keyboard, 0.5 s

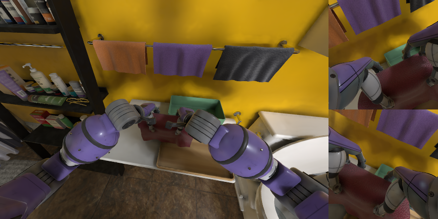R 62 400 309, -19 97 17, 15 -15 98, 72, tips 15 5 124, 23 92 125, 6 92 125, -10 42 57. L -44 401 330, 23 97 10, -15 14 -98, 75, tips 15 0 124, 24 -89 125, 6 -90 126, -10 -43 57. Base. Head 9 45. Camera 533, 0 70 71, 100 0 0

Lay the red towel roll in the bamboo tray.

R> x15 L> x15 B -1 0 0.0
